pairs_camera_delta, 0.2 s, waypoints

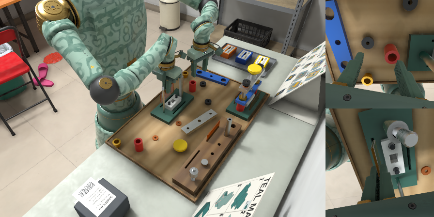R 18 -79 1105, 4 71 70, 79 41 -45, 3. L 159 -164 1161, 4 70 71, -79 46 -41, 54. Base. Camera 822, -4 -70 -71

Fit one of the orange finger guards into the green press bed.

R: position x=-3 y=+6 z=+9 rotation rx=+0.2 ry=+0.0 rz=+0.1 grip=-3 | L: position x=+0 y=+0 z=+0 | base forward=+0 left=+0 turn_left=+0.0
